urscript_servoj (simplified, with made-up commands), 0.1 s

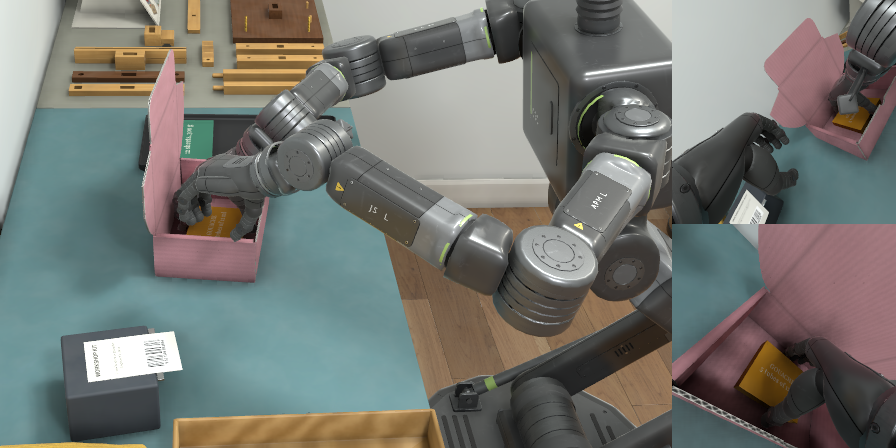R joints 80 8 -74 79 31 -93 68, 604 -2 807, -2 -12 -99, 99 -14 0, 95, tips 15 -8 124, 21 102 126, 4 102 125, -13 103 122, -28 101 104. L joints 93 57 -73 97 86 -50 2, 601 212 953, 21 -16 -96, -76 59 -26, 40, tips 15 -19 124, 21 -74 125, 4 -75 125, -13 -75 121, -27 -77 109. Torso joints 193. Base. Camera 611 1386 1722, -12 -83 -55, -99 10 5
right: servoj([1.3904, 0.1334, -1.2914, 1.3726, 0.5466, -1.6315, 1.1952])
right: rq_move(3)
right: set_thumb([0.015, -0.008, 0.124])
right: set_index([0.021, 0.102, 0.126])
right: set_middle([0.004, 0.102, 0.125])
right: set_ring([-0.013, 0.103, 0.122])
right: set_little([-0.028, 0.101, 0.104])
left: servoj([1.6167, 0.9965, -1.2755, 1.6960, 1.5089, -0.8707, 0.0356])
left: rq_move(148)
left: set_thumb([0.015, -0.019, 0.124])
left: set_index([0.021, -0.074, 0.125])
left: set_middle([0.004, -0.075, 0.125])
left: set_ring([-0.013, -0.075, 0.121])
left: set_little([-0.027, -0.077, 0.109])
set_torso([0.193])
set_base([0.000, 0.000, 0.0000])

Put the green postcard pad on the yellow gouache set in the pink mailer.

right: servoj([1.4519, 0.1401, -1.2542, 1.4050, 0.5945, -1.6986, 1.1716])
right: rq_move(0)
right: set_thumb([0.015, -0.009, 0.124])
right: set_middle([0.004, 0.103, 0.125])
right: set_little([-0.028, 0.102, 0.104])
left: servoj([1.6181, 0.9972, -1.2746, 1.6973, 1.5092, -0.8719, 0.0365])
left: set_middle([0.004, -0.074, 0.125])
left: set_ring([-0.013, -0.074, 0.121])
left: set_little([-0.028, -0.077, 0.109])
